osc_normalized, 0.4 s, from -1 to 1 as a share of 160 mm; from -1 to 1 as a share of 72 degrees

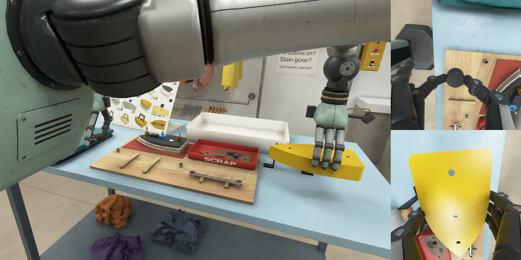R 490 -572 140, -1 -1 -100, -100 3 1, 107, tips 0 -64 145, 23 61 147, 0 61 147, -23 57 147. L 423 118 122, 0 -1 -100, 100 -1 0, 26, tips 0 22 144, 23 -80 144, 0 -22 146, -23 -85 142. Base. Camera -168 -405 417, 89 28 -35, 31 -95 3

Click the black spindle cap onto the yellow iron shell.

[0.021, 0.099, -0.003, 0.000, 0.000, 0.000, -0.46, 0.000, 0.000, 0.000, 0.000, 0.000, 0.000, 0.000, 0.000, 0.000, 0.000, 0.000, 0.000, 0.000, 0.000, 0.000, 0.000, 0.000, 0.000, 0.81, 0.000, 0.000, 0.000, 0.000, 0.010, 0.005, 0.000, 0.000, 0.000, 0.000, 0.021, 0.010, 0.000, 0.000, 0.000]
